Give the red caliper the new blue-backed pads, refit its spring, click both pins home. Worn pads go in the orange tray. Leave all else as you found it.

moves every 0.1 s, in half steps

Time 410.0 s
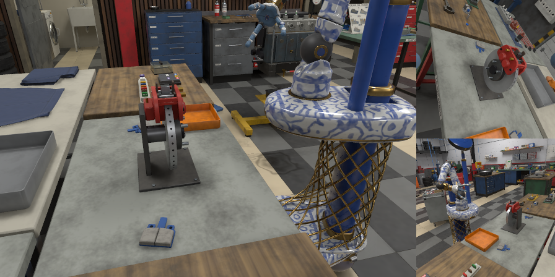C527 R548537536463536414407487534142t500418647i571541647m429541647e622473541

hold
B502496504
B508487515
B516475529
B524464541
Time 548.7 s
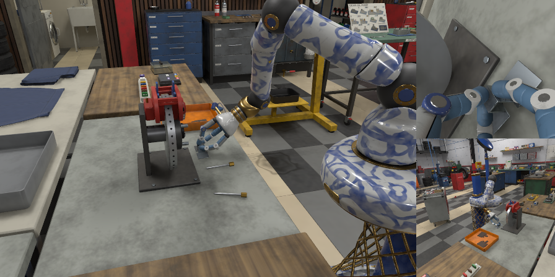C527 R495625483421559482557581513009t500495645i515508646m486507646e547516455

R500442493
R502424487499500502500
R505404479e534428458
R505388472500498503500
R505380469
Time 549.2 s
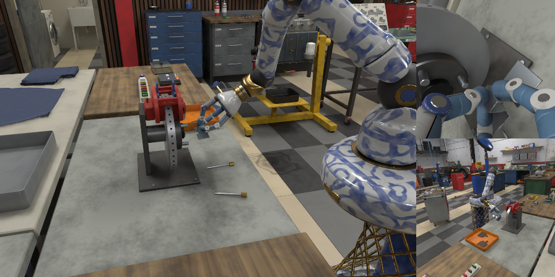C527 R495605480421558482557581513009t500495645i515508646m486507646e556498445

R505378469498498503500
R503378468498498503500
R501378467
R494380467500498503500
R485386465499498504500
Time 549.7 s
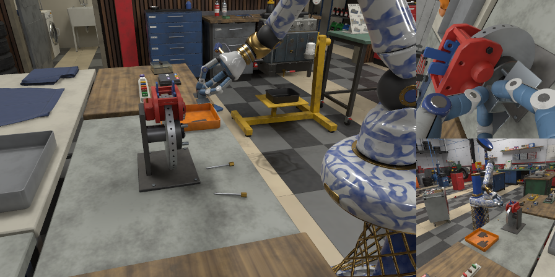C527 R495568470419556481554583513009t500495645i515508646m486507646e579477431

R468398465
R453412467499500504500
R433442467499500504500
R420468471t500503498i488495494m512496494
R424490476498498503500
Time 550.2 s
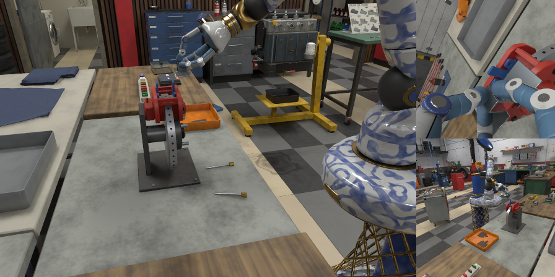C527 R480548461418554481552584513009t500495645i515508646m486507646e585474426

R438504481
R465516490500500503500i488496494
R486522495
R498514499
hold
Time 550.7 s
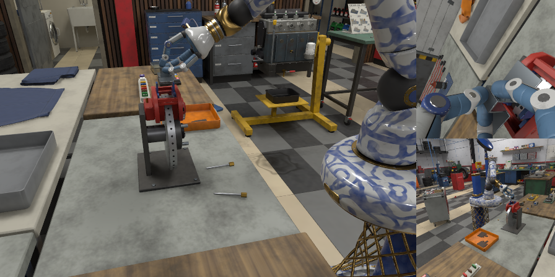C527 R471551458417552480551585513009t500495645i515507646m486507646e578477426

hold
hold
R499504502502500501500
R498508503
R498510503503500500500
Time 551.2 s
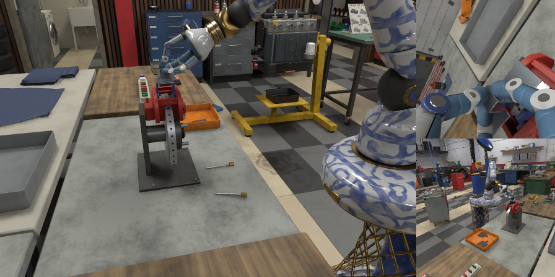C527 R471553458417552480550585514009t500495645i515507646m486507646e577477426

R499510502504500501500
hold
hold
R500500500
Rt500503499
Ri487496494
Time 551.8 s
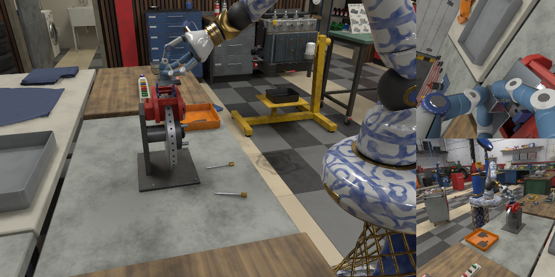C527 R471554459417552481550585515009t500495645i515507646m486507646e576478426

R500504500502500501500
R500510500504500501500
R500512497506500502500
R500510497506500502500
R501510498506500502500
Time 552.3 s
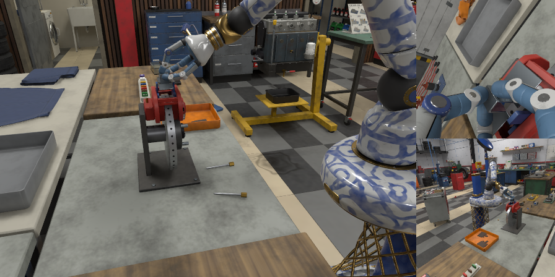C527 R471556458416552483549585519009t500495645i515508646m486507646e576478426

R501510498504500501500
R500510497503500500500
R498510499
R500510500
R500510500
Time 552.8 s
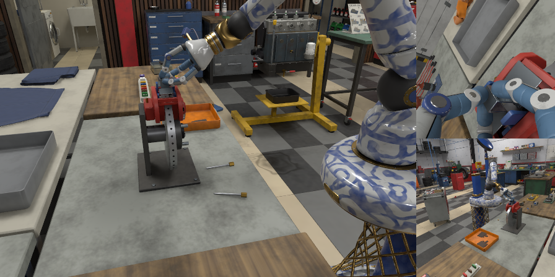C527 R471559458416552484549585521009t500495645i515508646m486507646e575478426

R500510500
R500510500m513496494
R500510500
R500508500
R501506498
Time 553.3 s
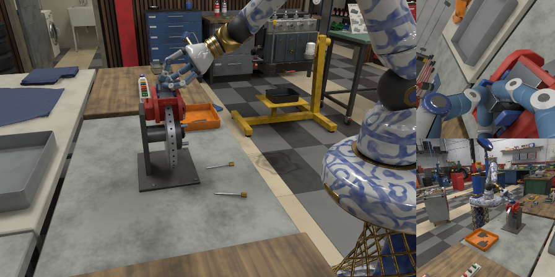C527 R471562458416552484549585521009t500495645i515508646m486507646e573479426

hold
R501502496
R501502496497500500500
R501502498
R502504501496500499500
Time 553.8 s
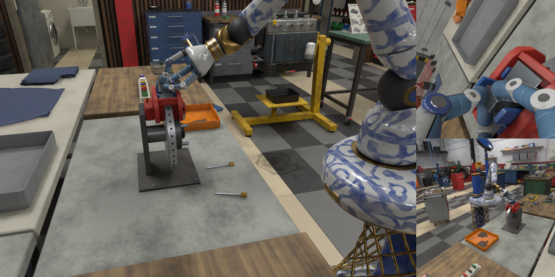C527 R471563457416552484549585519009t500495645i515508646m486507646e573480426

R500506503492500497500
R499506504492500497500
R498506503492500497500
R498504503494500498500e487508501
R500504503493500500500t500502499
